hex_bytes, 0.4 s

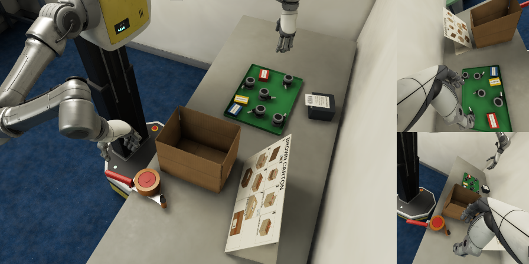R -251 774 510, -12 98 -14, 66 18 73, 60, tips 12 13 134, 25 89 135, 6 89 136, -11 89 131. L 338 839 1126, -4 91 40, -8 -40 91, 83, tips 10 -1 134, 25 -101 136, 6 -101 136, -11 -101 131. Base. Camera 1992, -1 80 60, 100 1 0

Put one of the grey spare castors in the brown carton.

7F07CD81E7F18078006C080080080080080080080080080080080080081D7DC7DF7F980080031B8008008008008008008008008008008008008047F7803
